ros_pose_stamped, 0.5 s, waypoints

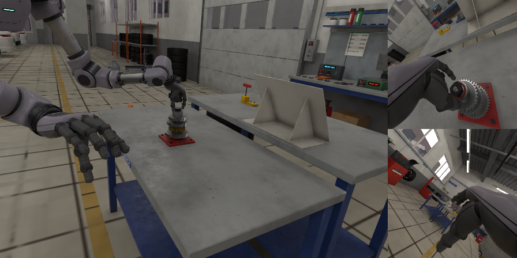R 537 -239 259, 66 -28 -70, 68 -19 71, 96, tips 15 -12 123, 26 105 124, 5 106 125, -16 106 122, -40 102 103. L 474 520 169, 1 -1 -100, -34 -94 0, 31, tips 15 -15 124, 23 -78 125, 5 -44 74, -11 -40 66, -27 -38 60. Base. Camera 768 -604 484, -17 92 -34, 98 20 7
right_pose: {position: {x: 0.5365, y: -0.2390, z: 0.2590}, orientation: {x: 0.746, y: 0.542, z: 0.200, w: 0.330}}
right_gripper: {position: 0.0960}
right_thumb: {thumb_x: 0.0150, thumb_y: -0.0120, thumb_z: 0.1231}
right_index: {index_x: 0.0259, index_y: 0.1054, index_z: 0.1244}
right_middle: {middle_x: 0.0050, middle_y: 0.1062, middle_z: 0.1253}
right_ring: {ring_x: -0.0161, ring_y: 0.1062, ring_z: 0.1217}
right_little: {little_x: -0.0397, little_y: 0.1020, little_z: 0.1032}
left_pose: {position: {x: 0.4740, y: 0.5203, z: 0.1686}, orientation: {x: 0.985, y: -0.174, z: 0.007, w: 0.002}}
left_gripper: {position: 0.0311}
left_thumb: {thumb_x: 0.0148, thumb_y: -0.0147, thumb_z: 0.1242}
left_index: {index_x: 0.0233, index_y: -0.0780, index_z: 0.1253}
left_middle: {middle_x: 0.0050, middle_y: -0.0436, middle_z: 0.0740}
left_ring: {ring_x: -0.0113, ring_y: -0.0398, ring_z: 0.0659}
left_little: {little_x: -0.0271, little_y: -0.0377, little_z: 0.0596}
base: {forward: 0.0000, left: 0.0000, turn_left: 0.000}

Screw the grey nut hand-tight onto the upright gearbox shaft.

right_pose: {position: {x: 0.5366, y: -0.2388, z: 0.2588}, orientation: {x: 0.747, y: 0.544, z: 0.197, w: 0.327}}
left_pose: {position: {x: 0.4716, y: 0.5181, z: 0.1682}, orientation: {x: 0.996, y: 0.090, z: 0.000, w: -0.003}}
left_thumb: {thumb_x: 0.0149, thumb_y: -0.0132, thumb_z: 0.1241}
left_index: {index_x: 0.0234, index_y: -0.0797, index_z: 0.1250}
left_middle: {middle_x: 0.0050, middle_y: -0.0438, middle_z: 0.0737}
left_ring: {ring_x: -0.0113, ring_y: -0.0398, ring_z: 0.0660}
left_little: {little_x: -0.0272, little_y: -0.0376, little_z: 0.0590}
base: {forward: -0.0002, left: -0.0003, turn_left: -0.001}
